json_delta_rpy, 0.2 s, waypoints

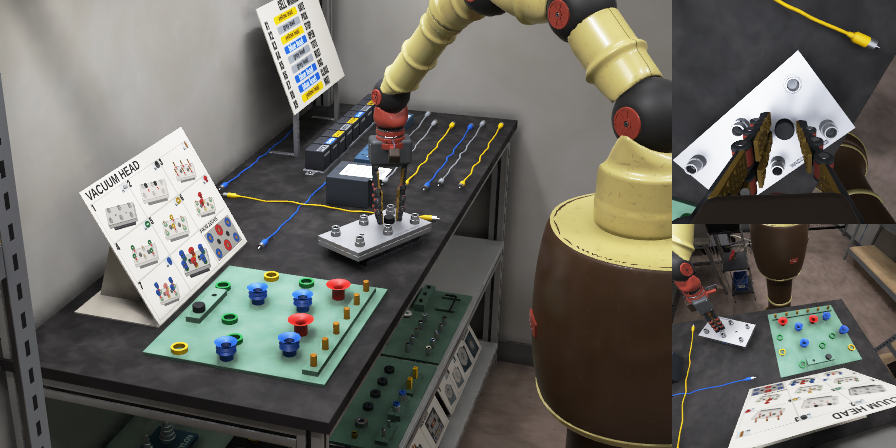R 437 -588 74, 0 0 -100, -99 -13 0, 32. Camera 510 1630 1006, 2 -92 -40, -100 -2 -1

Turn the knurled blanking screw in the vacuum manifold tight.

{"arm": {"rotation": {"roll": 0.1, "pitch": 0.0, "yaw": 27.5}}}
